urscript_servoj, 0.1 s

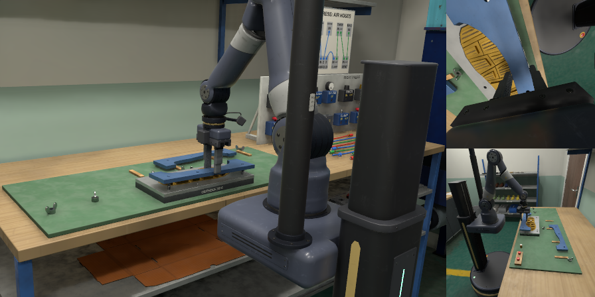R joints -2 25 114 0 41 95, 383 11 84, 0 0 -100, -100 5 0, 40. Torso joints 522. Base. Camera -616 796 457, 75 -62 -24, -63 -78 4
servoj([-0.0345, 0.4328, 1.9919, -0.0041, 0.7209, 1.6602])
rq_move(163)
set_torso([0.522])
set_base([0.000, 0.000, 0.0000])

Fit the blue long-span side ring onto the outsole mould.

servoj([-0.0351, 0.4413, 1.9971, -0.0019, 0.7056, 1.6579])
rq_move(191)
set_base([0.000, 0.000, 0.0001])
